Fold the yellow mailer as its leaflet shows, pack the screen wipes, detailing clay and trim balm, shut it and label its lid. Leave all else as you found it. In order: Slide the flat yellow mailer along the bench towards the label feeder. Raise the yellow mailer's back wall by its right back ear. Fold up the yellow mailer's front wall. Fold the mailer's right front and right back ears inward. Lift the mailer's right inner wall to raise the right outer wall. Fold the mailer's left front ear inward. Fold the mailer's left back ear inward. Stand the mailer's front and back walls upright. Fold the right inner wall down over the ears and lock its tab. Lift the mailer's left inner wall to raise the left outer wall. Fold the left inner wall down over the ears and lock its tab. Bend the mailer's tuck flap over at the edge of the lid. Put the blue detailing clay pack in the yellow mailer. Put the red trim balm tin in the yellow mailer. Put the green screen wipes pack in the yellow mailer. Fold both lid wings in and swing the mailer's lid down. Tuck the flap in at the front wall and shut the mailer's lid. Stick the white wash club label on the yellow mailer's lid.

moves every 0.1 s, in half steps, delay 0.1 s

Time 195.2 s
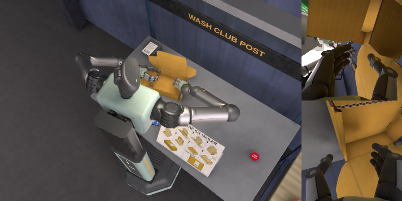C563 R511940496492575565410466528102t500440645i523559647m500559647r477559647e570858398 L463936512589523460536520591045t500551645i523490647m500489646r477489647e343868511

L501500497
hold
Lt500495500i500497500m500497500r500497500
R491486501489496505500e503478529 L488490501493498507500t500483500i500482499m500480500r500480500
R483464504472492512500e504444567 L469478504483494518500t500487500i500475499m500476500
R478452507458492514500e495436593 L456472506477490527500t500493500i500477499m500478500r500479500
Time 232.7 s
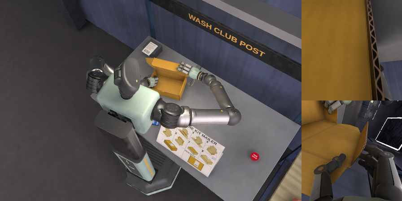C563 R509906509425517564455415471030t500476643i523531647m500524646r477525646e571858392 L455954519526573563407501538005t500516647i523493644m500494641r477494640e365881513

R489524491541500472500t500496501i500497499
R492518496524500482500t500495501m500502500r500502500
R496512501509500492500t500494501
Ri500497500
hold
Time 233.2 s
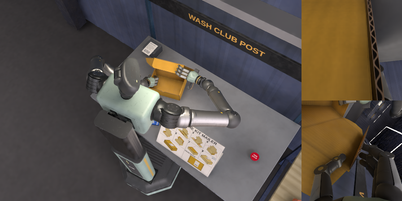C563 R508909508428514568444430456034t500475644i523532647m500527647r477527647e570860390 L455955519526573563407501537005t500516647i523493644m500494641r477494640e365881513

R498502501495500503500 Lt500491497i500502499m500505497r500505497
R501492504477498516500t500495501i500497500 L498512501t500497499i500501500m500502499r500502499
R506480508457498529500 Lt500501500i500499500m500499500r500499500
R517472508446496534500t500498501i500495500m500501500
R529474497446494534500i500494499 Lt500501500i500499500m500499500r500499500
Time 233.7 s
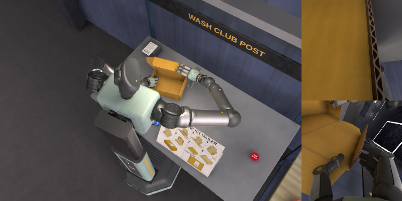C563 R510906509424518563460411477039t500471645i523532647m500527647r477528646e571858392 L456955519526574562407501538008t500518647i523492644m500493641r477493640e365881513

R546480479455492530500i500493499e507474500 L497510502i500498500m500499500r500499500
R561486461462492526500 L497508502t500503499i500496500m500497500r500497500
R557492464477496513500i500495499 Lt500507499i500491501m500490503r500490503
R545496474i500499500 L499504503t500510498i500487502m500484504r500483505
R529498483i500501500 L498498504t500511499i500485502m500480505r500479506
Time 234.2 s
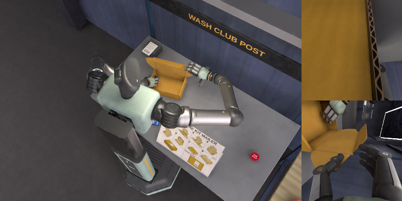C563 R524903502418520554477403502040t500470645i523525646m500528647r477528646e573853389 L456954519527574562408501538021t500523646i523485645m500485643r477485643e365881513

R519500489500500500500i500502500 L498492501502502496500t500511499i500484501m500481503r500480504
R508500494i500502500 L502478499495508489500t500511500i500485501m500483502r500482502e452498486
R501498497 L505462497485512478500t500511499i500486500m500485500r500485500e404500461
L503456493482514476500t500512499i500487500m500486500r500486500e397496454
L499460496481512479500t500512500i500487500m500486500r500487500
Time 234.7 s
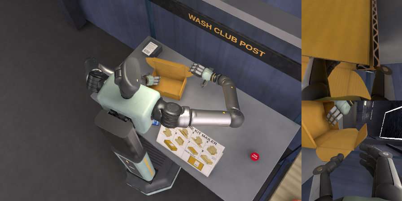C563 R527903500418520554477403502040t500470645i523528646m500528647r477528646e573852387 L457947518540574553412516544060t500538645i523464647m500460646r477459646e350880507

L501464497480510485500t500512500i500488500m500488500r500488500
L502466499479510487500i500492500m500493500r500493500e471474500
L502466496479510490500m500498500r500497500e488464518
L509464492476508497500m500501500r500501500e518468534
L513464491476506507500m500502500r500502500e549474547
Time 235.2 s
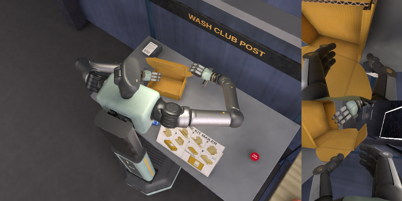C563 R527903500418520554477403502040t500470645i523528646m500528647r477528646e573852388 L459938516552578534418534546082t500549645i523452647m500450647r477449647e343873508

L514462493475504512500m500502500r500503500e566472555
L510466493477504513500e561468548
L505480497487502509500e537478530
L501492497493500504500m500501500
hold
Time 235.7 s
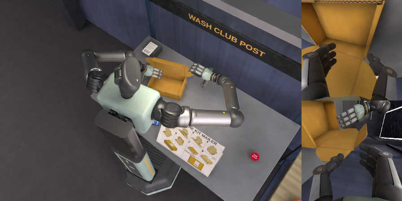C563 R527903500418520554477403502040t500470645i523528646m500528647r477528646e573852387 L461932515546587520416534543081t500550645i523452647m500451647r477451647e354867518

hold
hold
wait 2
L498498497
hold
hold
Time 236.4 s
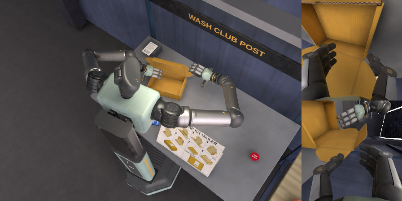C563 R527903500418520554477403502040t500470645i523528646m500528647r477528646e573852387 L461931515546587520416534543080t500550645i523452647m500452647r477451647e354867518

hold
R519496475t500497500i500504500m500504500r500504500 L467496491t500504500i500496500m500496500r500497500
R541496446t500493500i500507500m500507500r500507500 L441494480503504501500t500507500i500492500m500493500r500493500
R554500423t500490500i500510500m500510500r500510500 L447494461507518507500t500508500m500493500r500493500
R563508407496500501500t500488500i500512500m500512500r500512500 L466496446512536514500m500495500
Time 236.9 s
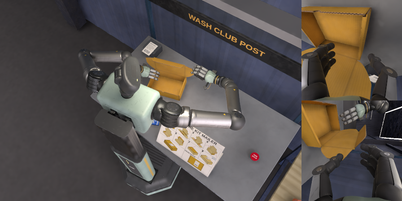C563 R535902490418521554477403502050t500466645i523533646m500533647r477533647e573849380 L452931510545587519418531549090t500555645i523446647m500446647r477446647e347865515

R568516401476504497500t500487500i500512500m500512500r500512500 L486498444514548517500t500503500
R566520405455510494500t500487500i500512500m500512500r500512500 L499500452515554519500
R563520404447514493500t500487500i500512500m500512500r500512500 L503500454515556522500e563496532
R562520403447516493500t500487500i500512500m500512500r500512500 L505500451513556520500e577472542
R563522400447518493500t500488500i500511500m500511500r500511500 L507500449514558517500e581454544
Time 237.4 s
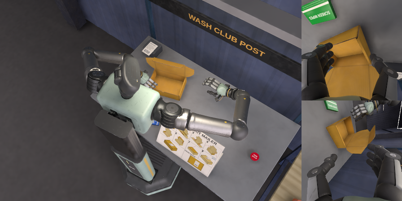C563 R552908466424541551475410535081t500450645i523549647m500549647r477549647e572840366 L451931497538592512445511583095t500557645i523445647m500444647r477445647e355865519

R561522401446520491500 L507500449513558515500e583448538
R561522401447524490500 L508500451511558517500e591442535
R562522403449526489500 L508500451508558516500e592436529
R560522404452528486500 L506500452507558514500e583450519
R562522403454530485500 L506500452506560513500e580458508
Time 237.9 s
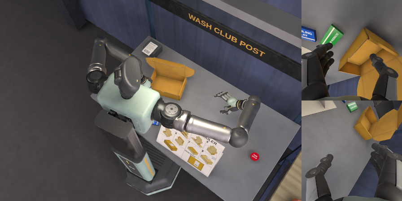C563 R572916436442571539484443580099t500441645i523557647m500558647r477558647e568833353 L453932483527596504503495600095t500557645i523445647m500444647r477445647e383848530

R561522401456534484500 L507500449505560511500e579464502
R560522404457534483500 L507500449504560509500e570480496
R561524401459538482500 L507502449502562511500e565496492
R561524401461540481500 L507502449501562509500e561498490
R561524401464540479500 L507500449500560507500
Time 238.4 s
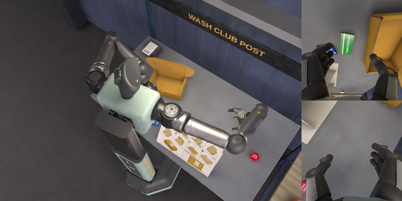C563 R590923408465591523511479597099t500440645i523558647m500558647r477558647e564831344 L455933469516599495559494581095t500557645i523445647m500444647r477445647e403843529

R560524406468540478500 L506500452499560506500e561486483
R559524405470540477500 L506502452499560506500e565474485
R561524401470542474500 L508502451498562504500e563484479
R559526402475542474500 L507502449495562503500e551498480
R559530405480538475500e489500483 L507504449494562502500e545504481
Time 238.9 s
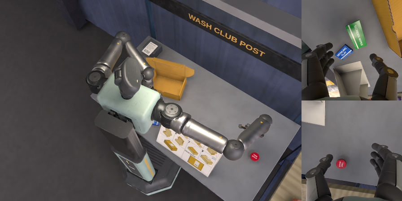C563 R608931381492600505546499589099t500440645i523558647m500558647r477558647e560828338 L457933455506599487594499535095t500557645i523445647m500444647r477445647e419839525

R551546418489522483500 L505508453493560500500e541508479
R543560432 L505514453491560501500
R525568459 L507526454491554501500
R509562484 L507540457492542498500
R499536496499500498500 L503554472496524498500
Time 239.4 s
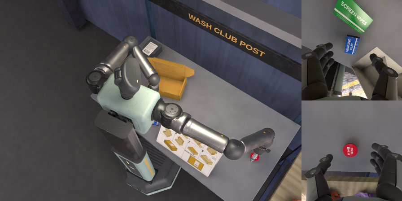C563 R619947366499600501554500584099t500440645i523558647m500558647r477558647e562832342 L460940443496598479599501484095t500557645i523445647m500444647r477445647e430845518

L497556488499508498500e501552487
R494496502 L494536494e494538494
L494512499e496516498
hold
hold
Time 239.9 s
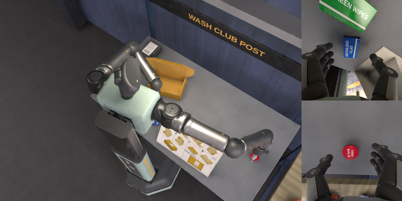C563 R618948366500600500555500584099t500440645i523558647m500558647r477558647e562832342 L459948441496598479598500480095t500557645i523445647m500444647r477445647e430852516

hold
hold
R496494501
L496498501
R496496501
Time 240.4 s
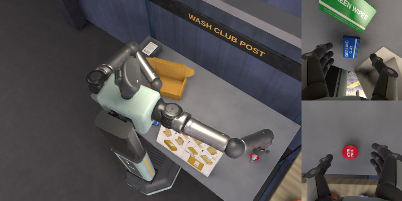C563 R618948366500600500555500584099t500440645i523558647m500558647r477558647e562832342 L460948441496598479598500481095t500557645i523445647m500444647r477445647e430852516

hold
hold
hold
R496518493t500505500i500497500m500497500r500497500 L493518497500502500500t500495500i500503500m500503500r500503500
R495540489t500508500i500493500m500494500r500494500 L491536494500504500500t500491500i500507500m500506500r500507500
R494542492t500511500i500490500m500491500r500490500 L492542496t500488500i500510500m500510500r500510500
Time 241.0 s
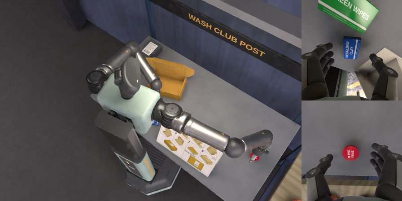C563 R618953365500600500555500584094t500443645i523555647m500555647r477555647e563833344 L459952441495598479598500479090t500554645i523447647m500446647r477447647e430855516

R498534497t500510500i500488500m500489500r500489500 L496536498i500512500m500511500r500512500
R496526498i500488500m500489500r500488500 L497526499t500493500i500512500m500512500r500512500
R496516498t500505500i500488500m500489500r500488500 L497516499i500512500m500512500r500512500
R497506499t500505500i500488500m500488500r500488500 L496508501t500495500i500512500m500512500r500512500
Rt500506500i500488500m500488500r500488500 L497504499t500494500i500512500m500512500r500512500
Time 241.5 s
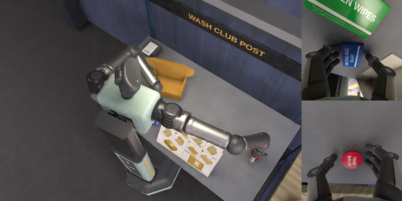C563 R618959365500600500555500584069t500453645i523538647m500540647r477540647e565835347 L458958440495598479598500479064t500545645i523462646m500463647r477464647e429859515

Rt500508500i500489500m500488500r500488500 Lt500492500i500512500m500512500r500511500
Rt500509500i500495500m500495500r500495500 Lt500491500i500512500m500505500r500505500
Rt500510500i500495500m500495500r500495500 Lt500489500i500505500m500505500r500505500
Rt500511500m500496500r500496500 Lt500500499i500505500m500501500r500501500
Rt500501500i500499500m500498500r500499500 Li500505500
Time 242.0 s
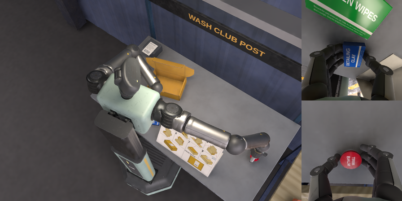C563 R618959365500600500555500584050t500463646i523528647m500531647r477531647e565835347 L458958440495598479598501479049t500537646i523470646m500471647r477472647e430859514

Rt500503498i500498499m500497499r500497499
Rt500505498i500497499m500494499r500495499
Rt500508498
Rt500509499i500496500m500494499r500494499 L500498500t500496500i500501500m500503499r500502499
Ri500497500 L500474500t500492500i500502500m500504499r500504499
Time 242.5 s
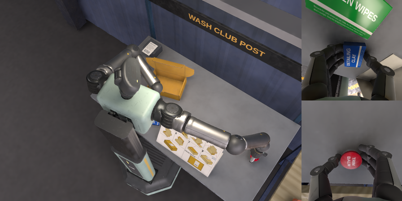C563 R618959365500600500555500584048t500464645i523525646m500530647r477530646e565835347 L458958440495598479598501479050t500540645i523472647m500472647r477472647e430859514

Rm500493499r500493499 L500446500499498498500t500490499i500502500m500505499r500505499
L498426501503484501500i500503499m500505499
Ri500499500 L499420503505468504500t500491499i500505499m500508499r500504500
L505430511507454507500i500506499m500509498
L511444519511444509500e520442501
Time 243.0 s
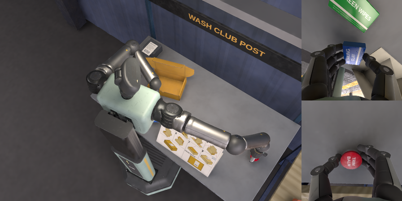C563 R618959365500600500555500584047t500465645i523522646m500530647r477530646e565835347 L459940442497598482600503501047t500537645i523472646m500472647r477477646e430849517

L516458528511440509500r500502499e520434501
L520468537510438508500e505454504
L523478545511436505500e496466508
L525486548509438503500e503456501
L525492548509438503500e501464502
